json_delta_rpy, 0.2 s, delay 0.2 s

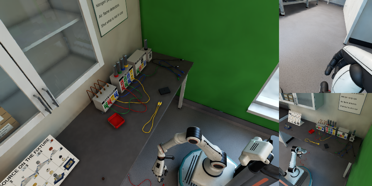R 397 247 384, -37 3 -93, 11 99 -1, 9, tips 24 45 155, 25 89 157, 8 61 105, -14 57 94, -31 55 85. Base. Camera 256 697 2049, 39 -55 -73, -86 -51 -7

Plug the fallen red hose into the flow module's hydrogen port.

{"arm": {"position": {"x": 1.9, "y": 0.7, "z": -41.4}, "rotation": {"roll": -0.4, "pitch": -0.2, "yaw": 12.8}}}
